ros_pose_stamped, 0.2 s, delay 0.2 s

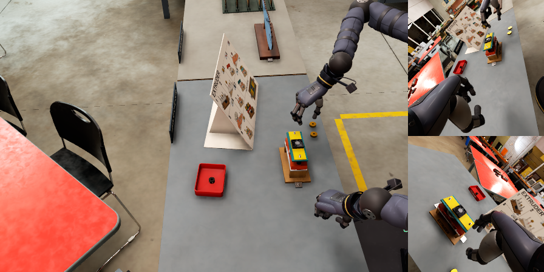R 453 -87 993, 0 0 -100, 84 55 0, 45, tips 15 17 124, 24 77 126, 6 77 125, -10 40 63, -22 40 57. L 361 323 1000, 0 0 -100, -76 65 0, 13, tips 17 -27 106, 17 -68 108, 7 -43 74, -10 -40 66, -21 -39 59. Base. Camera 487 973 1923, 23 -68 -70, -96 -25 -7
right_pose: {position: {x: 0.4534, y: -0.0870, z: 0.9930}, orientation: {x: 0.476, y: 0.879, z: 0.000, w: 0.002}}
right_gripper: {position: 0.0454}
right_thumb: {thumb_x: 0.0148, thumb_y: 0.0166, thumb_z: 0.1242}
right_index: {index_x: 0.0237, index_y: 0.0772, index_z: 0.1257}
right_middle: {middle_x: 0.0061, middle_y: 0.0769, middle_z: 0.1253}
right_ring: {ring_x: -0.0099, ring_y: 0.0399, ring_z: 0.0625}
right_little: {little_x: -0.0220, little_y: 0.0401, little_z: 0.0572}
left_pose: {position: {x: 0.3606, y: 0.3234, z: 0.9999}, orientation: {x: -0.417, y: 0.909, z: 0.000, w: 0.000}}
left_gripper: {position: 0.0133}
left_thumb: {thumb_x: 0.0175, thumb_y: -0.0271, thumb_z: 0.1059}
left_index: {index_x: 0.0171, index_y: -0.0675, index_z: 0.1078}
left_middle: {middle_x: 0.0066, middle_y: -0.0433, middle_z: 0.0744}
left_ring: {ring_x: -0.0099, ring_y: -0.0399, ring_z: 0.0660}
left_little: {little_x: -0.0213, little_y: -0.0387, little_z: 0.0593}
base: {forward: 0.0000, left: 0.0000, turn_left: 0.000}

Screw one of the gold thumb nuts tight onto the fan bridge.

right_pose: {position: {x: 0.4330, y: -0.1657, z: 0.9456}, orientation: {x: 0.347, y: 0.938, z: -0.001, w: -0.001}}
right_thumb: {thumb_x: 0.0150, thumb_y: 0.0165, thumb_z: 0.1243}
right_index: {index_x: 0.0237, index_y: 0.0774, index_z: 0.1257}
right_middle: {middle_x: 0.0061, middle_y: 0.0770, middle_z: 0.1253}
right_ring: {ring_x: -0.0100, ring_y: 0.0399, ring_z: 0.0659}
right_little: {little_x: -0.0219, little_y: 0.0401, little_z: 0.0581}
left_pose: {position: {x: 0.3605, y: 0.3244, z: 0.9997}, orientation: {x: -0.417, y: 0.909, z: 0.000, w: 0.000}}
left_thumb: {thumb_x: 0.0180, thumb_y: -0.0270, thumb_z: 0.1065}
left_index: {index_x: 0.0177, index_y: -0.0677, index_z: 0.1076}
left_middle: {middle_x: 0.0066, middle_y: -0.0433, middle_z: 0.0746}
left_ring: {ring_x: -0.0099, ring_y: -0.0400, ring_z: 0.0658}
left_little: {little_x: -0.0211, little_y: -0.0386, little_z: 0.0592}
base: {forward: -0.0001, left: 0.0000, turn_left: 0.000}
